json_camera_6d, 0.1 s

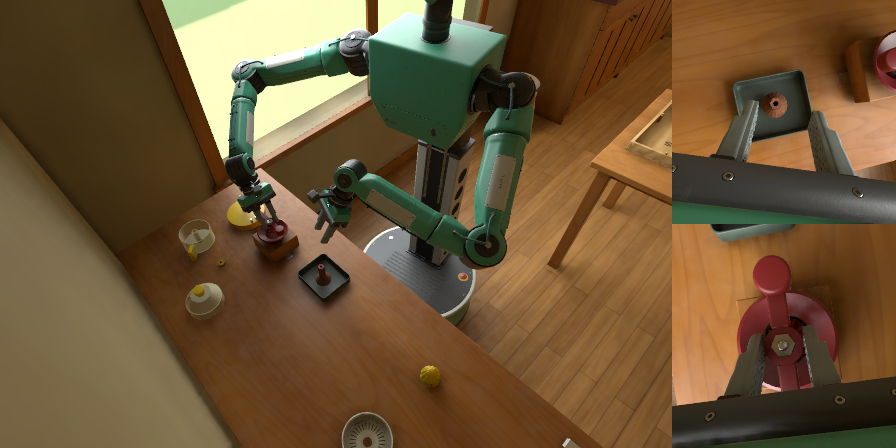R -220 -7 1349, 37 82 44, -73 55 -40, 34. L -40 25 1169, -38 72 58, -35 -69 63, 46. Base. Camera 1126, -8 -65 -76
{"right": {"position": [-0.220, -0.007, 1.349], "rotation": [0.567, 0.173, -0.805, -0.735, 0.549, -0.399], "gripper": 0.034}, "left": {"position": [-0.040, 0.025, 1.169], "rotation": [-0.860, -0.038, -0.510, -0.345, -0.691, 0.635], "gripper": 0.046}, "base": [0.000, 0.000, 0.000]}

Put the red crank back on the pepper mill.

{"right": {"position": [-0.219, -0.006, 1.351], "rotation": [0.567, 0.174, -0.805, -0.735, 0.549, -0.399], "gripper": 0.047}, "left": {"position": [-0.041, 0.025, 1.169], "rotation": [-0.860, -0.041, -0.509, -0.343, -0.692, 0.635], "gripper": 0.046}, "base": [0.000, 0.000, 0.000]}
